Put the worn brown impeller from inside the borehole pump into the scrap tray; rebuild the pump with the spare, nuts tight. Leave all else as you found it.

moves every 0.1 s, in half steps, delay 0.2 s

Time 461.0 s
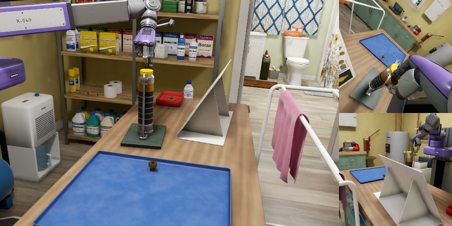C520 R483551535500600499490499401019t516529622i524562623m506563622r492528565l483531557e459504553

Rt501512497i499494499m500496499
Rt500504499i500498500m500499499r500499500
R496496499501490499500t500499500i500501500m500500499
R496496499503462500500m500501499
R499498499501432501500t500499500i499501500m500501500
R499498499500410500500m500501500
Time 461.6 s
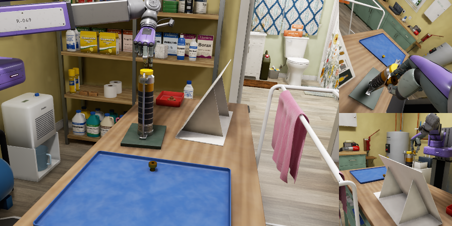C520 R483551535500600500495500400022t516527622i524564623m506564622r492527565l483531557e456504553

R499498499500396497500t500497500i500503500m500503500
R496498499500388497500t499494499i500507499m500506500r500500503l500500503
R496498499501386499500t499496499i500509499r499503507l499500505
R497496500501386499500t499499500i500505500r499502507l499501510
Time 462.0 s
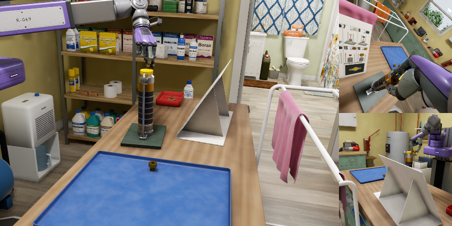C520 R483551535499600500554500416026t516525622i524566623m506567622r492527565l483531557e440504544

R499496499503386497500i500501500l499501506
R499496499503386497500r500502505l500501505
R500496497503388497500r500501503
R500496497501388496500r500501503l500501502
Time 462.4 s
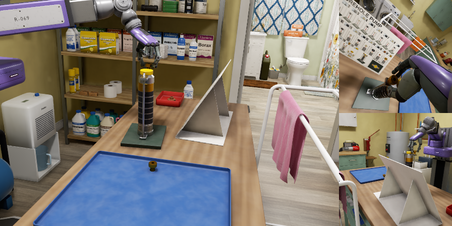C520 R482552535498600500598502479034t515523622i524572623m506571622r491529573l482532565e431505528

R500496497503388497500r500501502l500501502
R500496497503388497500l500501502
R500496497504388498500l500500503
R500496497504398498500
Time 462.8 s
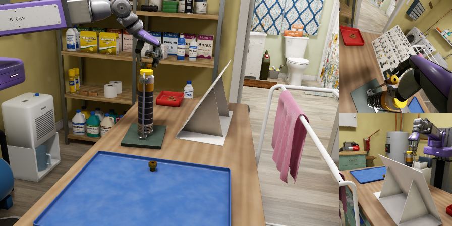C520 R482551535499600499584502554033t515523622i524571623m506571622r492531577l482533568e439504512

R500496497503414500500l500500501
R501496499503446500500l500500501
hold
R499498499501496499500
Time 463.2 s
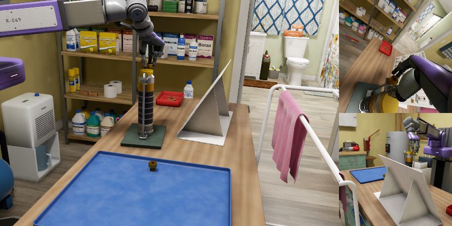C520 R483551535500600499534501594033t515523622i524571623m506571622r492532578l482533570e453504506

hold
hold
Rt500504500i500497500m500498500
Rt500507500i500494500m500494500
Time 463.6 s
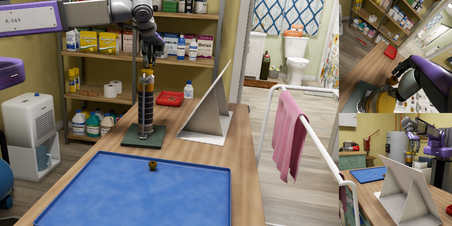C520 R483551535500600500530500595033t515523622i524571623m506571622r492532578l482532570e453504506

Rt500510500i500491500m500491501
Rt500503499i500499500m500499500
Rt501507498i499498499m500499499r500499497l501500498
Rt501512495i499496498m500496497r500499496l501499496
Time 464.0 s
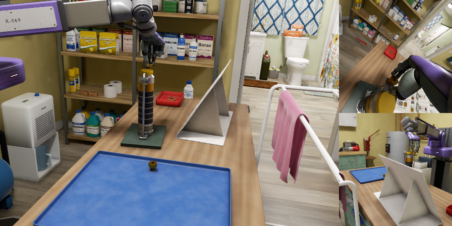C520 R483551535500600500530500595022t515529622i524565623m506566623r492532578l482532570e453504506

R497498497500518500500t502514496i499494499r500499496l502499496
R499496499500548500500t501514496i499494499m500494498r500499496l502499496
R497496500500578500500r500499496l502500496
R497496500500598500500i499493498m499493498r500499496l501499496
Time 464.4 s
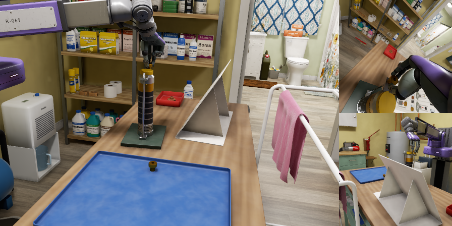C520 R483551535500600500538500592020t515530621i523565623m507566622r492531574l483531566e449504507

R499498499499608499500r500499496l501499496
R499498499499610499500t503514496r500499496l500499496
R499496499500610497500
R499496499500612497500i499493499r500499496l500500498
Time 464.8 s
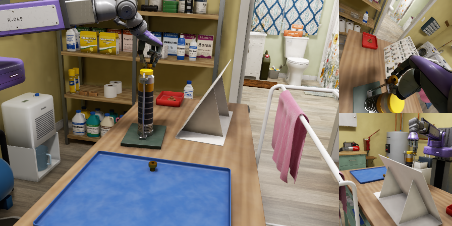C520 R483551535499600500588501547020t514531621i524565622m506565622r492529570l484530561e435505516

R499498499497612497500
R500498497496612499500r500500496l500501499
R500496497497612500500
R500496497497612500500
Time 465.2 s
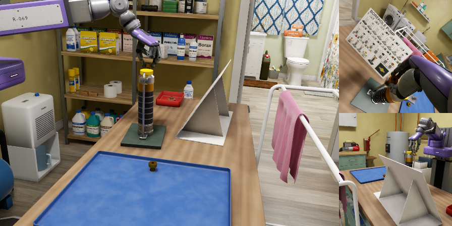C520 R482551536499600501596501472019t514531622i524565623m506565622r492528567l483530558e432505533

R500498497497612500500t502514495m500495498r500500497l501500500
R500498497499614501500
R500496497499606501500
R498496496499596501500
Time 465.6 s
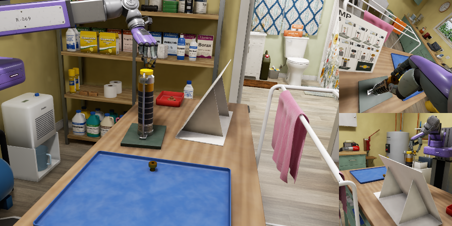C520 R483551536501600501548501412019t515530622i524565623m506565622r492529565l483531557e445504549

R498496496497570503500
R498496496497536503500
hold
hold
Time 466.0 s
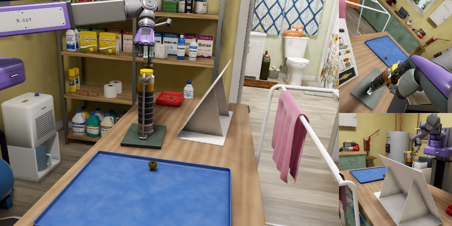C520 R483551536501600500492500400019t514530622i524564623m506565622r492528564l483531556e458504553

hold
R497496497501498501500t502508497i499497499m500498499r500500499
R496496496500490500500t500501500i500501500m500501500r500499500l499500500
R496496496500464500500t500499500r499500500l499500500
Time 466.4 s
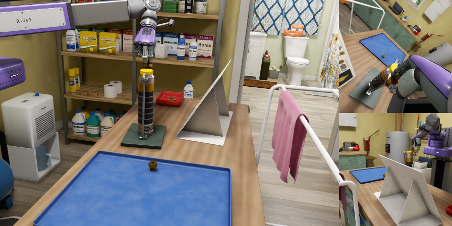C520 R483551536500600500490500400020t514530622i524565623m506565622r492528564l483531556e459504553

R497498497500434500500i500501500m500501500r500500499l501500500
R497498497500410500500t500500499i500501500m500501500r500501500l501500500
R497498497500396500500i500501500m500502500
R497498497500390500500t500496500i500504500m500505500r500500501l500500501
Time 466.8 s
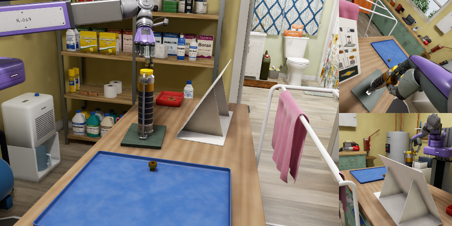C520 R483551535500600500530500404023t514528622i524566623m506566622r492528564l483531556e448504550

R497498497501388499500t500495500i500504500r499501505l500500506
R499498499501388499500i500504500m500503501r499501506l500499507
R499498499500388497500t501498500l499501507
R499498499501388499500t501500500r500502508l500501505
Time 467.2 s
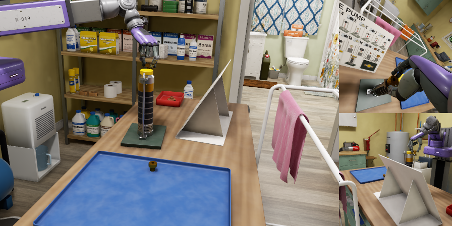C520 R483551535499600500588501452032t514523622i524570623m506571622r492529569l483530560e434504536

R497498497503388497500m501501500
R497496497503388497500r500501504l501500505
R498496496501388499500r499501502l500501506
R500498497503388500500
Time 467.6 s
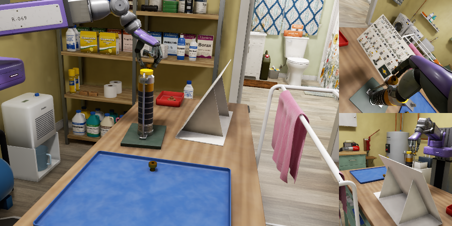C520 R482551535499600499596501528033t515523622i524571623m506571623r492531576l483531566e433505519

R500498497503390500500r500500501l500501502
R500498497503398500500l500501502
R500496497503414500500
R500496497504446501500
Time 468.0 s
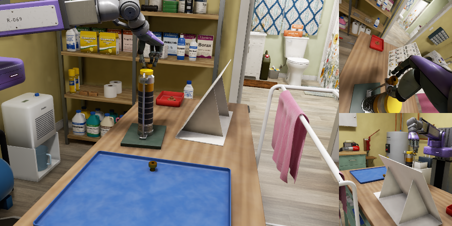C520 R483551535500600499552501586033t515523622i524571623m507572623r491532579l482532570e446504508

hold
hold
R499498499500498500500
hold
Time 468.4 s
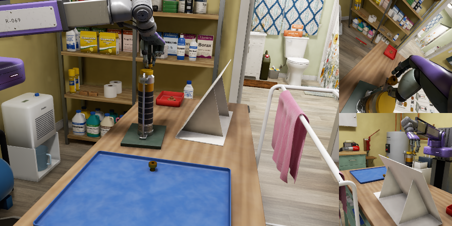C520 R483551535500600500530500595033t515523622i524571623m507572623r492531579l482532570e453504506

R499498499500500500500
Rt500503500i500498500m500497500
Rt500507500i500494500m500493500
Rt500510500i500491500m500490500
Rt500502500i499500500m500499500
